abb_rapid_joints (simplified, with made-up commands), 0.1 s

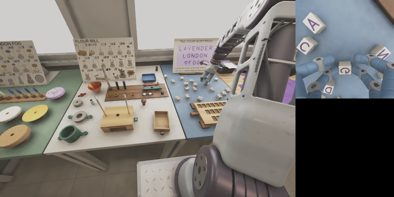R joints 29 45 83 0 53 21, 882 -317 25, 0 0 -100, 64 -77 0, 33, tips 18 -25 131, 18 24 131, -18 20 147, -18 -20 147. Torso joints 298. Base. Camera 322 182 489, 67 -7 -73, -10 -99 0
MoveAbsJ [29.2,44.7,82.6,0.0,52.6,21.1], v10, fine, tool0;
g_MoveTo 33.0;
Set_thumb [18.4,-24.7,130.5];
Set_index [18.4,24.2,130.6];
Set_middle [-18.4,20.3,147.4];
Set_ring [-18.4,-20.0,147.3];
Set_torso [298.0];
Set_base [0.0,0.0,0.0];

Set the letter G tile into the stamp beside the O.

MoveAbsJ [29.2,43.9,82.3,0.0,53.6,21.1], v40, fine, tool0;
g_MoveTo 33.4;
Set_thumb [18.4,-24.8,130.5];
Set_index [18.4,24.5,130.7];
Set_middle [-18.4,13.5,145.5];
Set_ring [-18.4,-13.9,145.5];
Set_base [0.0,0.2,0.0];
